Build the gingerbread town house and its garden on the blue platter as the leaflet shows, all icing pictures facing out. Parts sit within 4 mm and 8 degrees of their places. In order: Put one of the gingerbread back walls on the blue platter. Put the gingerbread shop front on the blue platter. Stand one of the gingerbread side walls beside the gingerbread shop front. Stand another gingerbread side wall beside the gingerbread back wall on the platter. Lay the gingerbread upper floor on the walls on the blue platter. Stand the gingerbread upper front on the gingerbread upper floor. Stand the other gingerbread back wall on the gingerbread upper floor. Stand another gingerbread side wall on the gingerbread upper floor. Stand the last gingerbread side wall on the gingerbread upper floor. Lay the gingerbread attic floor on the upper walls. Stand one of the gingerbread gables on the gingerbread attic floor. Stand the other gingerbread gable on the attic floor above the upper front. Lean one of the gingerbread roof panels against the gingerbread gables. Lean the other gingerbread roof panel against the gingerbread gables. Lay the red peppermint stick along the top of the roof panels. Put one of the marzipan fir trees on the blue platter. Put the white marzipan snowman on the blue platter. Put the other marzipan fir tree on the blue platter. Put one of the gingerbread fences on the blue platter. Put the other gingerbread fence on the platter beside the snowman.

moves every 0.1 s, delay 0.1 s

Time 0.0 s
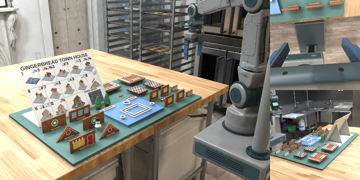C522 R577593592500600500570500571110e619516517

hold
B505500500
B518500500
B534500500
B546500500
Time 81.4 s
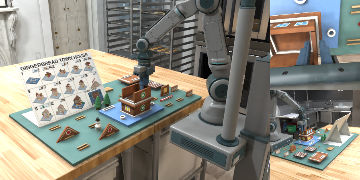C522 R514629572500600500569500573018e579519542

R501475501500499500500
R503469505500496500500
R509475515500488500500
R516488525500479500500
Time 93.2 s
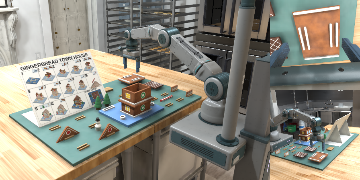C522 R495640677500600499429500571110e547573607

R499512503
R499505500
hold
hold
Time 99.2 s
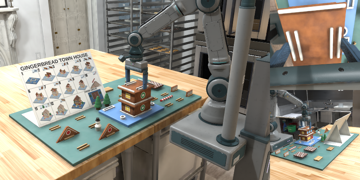C522 R504621562501600500428500569110e578519544

hold
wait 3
R500494500
R500487499
R496478493
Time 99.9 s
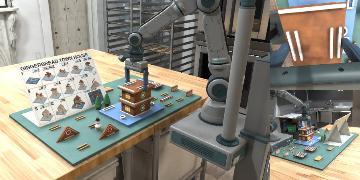C522 R504620562500600500428500569110e579518544

R492474485
R484482471
R477494459500500500460
R472505450500500500460
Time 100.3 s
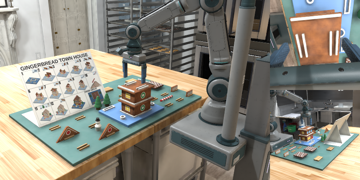C522 R499611552500600500428500569110e578519542

R470513446500500500460
R470522444500500500460
R470531445499500501460
R472540448499500501473
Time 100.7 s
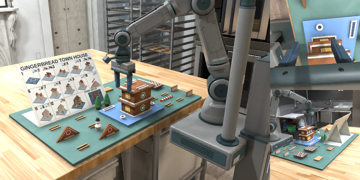C522 R486618529501600501428500569034e562523539

R476545454e458521483
R482543466
R489535479
R495522492
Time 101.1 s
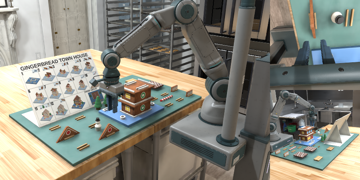C522 R477636511501600500428500569022e547532533

R498512499
R500506501
hold
hold
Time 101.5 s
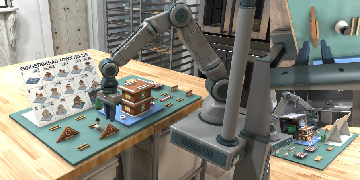C522 R476642510500600500428500569022e545533533

R500500500
hold
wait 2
R500502500
R500505500
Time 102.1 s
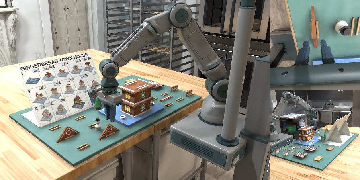C522 R476642510500600500428500569022e545533533

R500508500
R500511500
R500516500
R500520500
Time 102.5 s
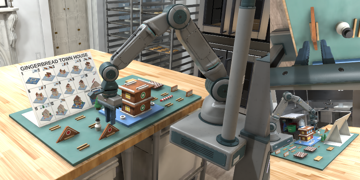C522 R476647510500600500428500569022e542535532

R501518500
R501512500
R500505500
R500502500
